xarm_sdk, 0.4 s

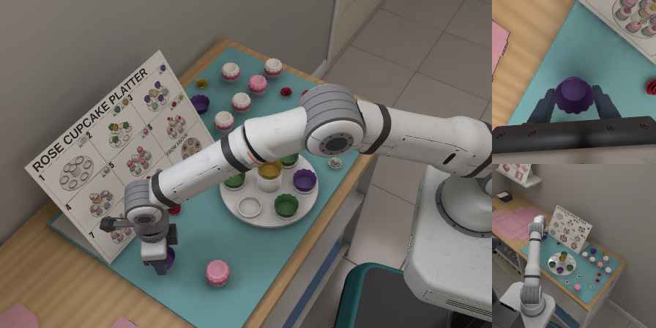R 680 308 66, 0 -1 -100, 41 -91 0, 56. Camera 325 736 1096, 20 -56 -80, -95 -32 -1
arm.set_servo_cartesian([680.0, 308.2, 66.2, 179.8, 0.2, 24.1])
arm.set_gripper_position(435)

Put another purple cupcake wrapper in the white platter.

arm.set_servo_cartesian([634.0, 233.0, 99.4, 179.7, 0.4, 24.1])
arm.set_gripper_position(407)
